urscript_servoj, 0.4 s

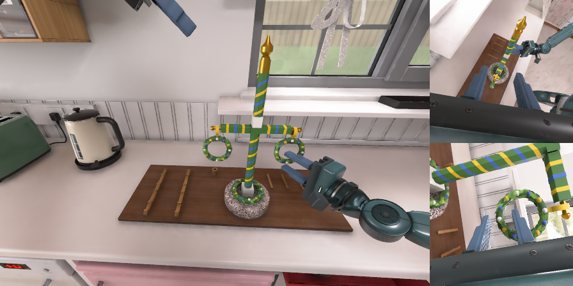R joints 87 78 -110 131 136 30 -148, 491 -203 178, 87 49 -2, 2 1 100, 35. L joints 124 26 -79 60 -48 87 -28, 503 53 487, 14 -70 -70, -98 -20 0, 44. Torso joints 372. Base. Head 0 31. Camera 119 0 461, 86 0 -51, 0 -100 0
servoj([1.5221, 1.3680, -1.9212, 2.2911, 2.3792, 0.5222, -2.5832]) # right
rq_move(173) # right
servoj([2.1615, 0.4468, -1.3730, 1.0407, -0.8461, 1.5271, -0.4832]) # left
rq_move(152) # left
set_torso([0.372])
set_base([0.000, 0.000, 0.0000])
set_head([0.0005, 0.5394])

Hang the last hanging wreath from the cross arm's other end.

servoj([1.5153, 1.4124, -1.9215, 2.3203, 2.3541, 0.5098, -2.5738]) # right
servoj([2.1623, 0.4474, -1.3728, 1.0427, -0.8461, 1.5265, -0.4817]) # left
set_base([0.000, 0.000, -0.0003])
set_head([0.0022, 0.5368])
